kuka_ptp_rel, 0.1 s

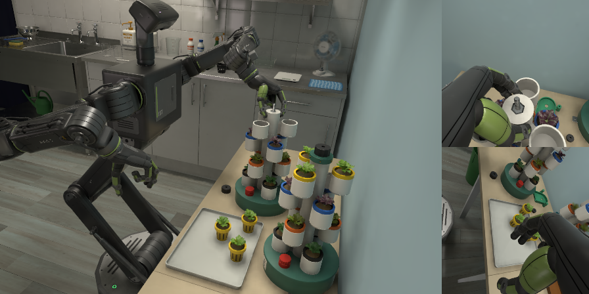R joints 105 117 -85 117 122 -88 -52, 234 -437 252, -1 -1 -100, 54 84 -1, 63, tips 15 8 124, 24 85 126, 6 86 125, -10 40 66, -22 39 60. L joints 121 22 -98 111 71 -83 138, 496 1 351, 31 -42 -85, -80 -60 0, 40, tips 16 -18 124, 24 -72 125, 6 -73 125, -10 -43 56, -22 -41 51. Torso joints 382. Base. Camera 664 -1060 734, -28 85 -44, 94 33 6

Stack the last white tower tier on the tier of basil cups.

R: PTP_REL {A1 -1.08, A2 -1.87, A3 -1.41, A4 2.06, A5 -2.33, A6 4.90, A7 4.22}
R: GRIP(63.0)
L: PTP_REL {A1 0.08, A2 0.08, A3 0.08, A4 0.00, A5 0.10, A6 -0.04, A7 -0.12}
L: GRIP(43.7)
L: SET_thumb({thumb_x 0.5, thumb_y 2.3, thumb_z 0.0})
L: SET_index({index_x 0.2, index_y -2.9, index_z 0.0})
L: SET_middle({middle_x 0.1, middle_y -2.9, middle_z 0.0})
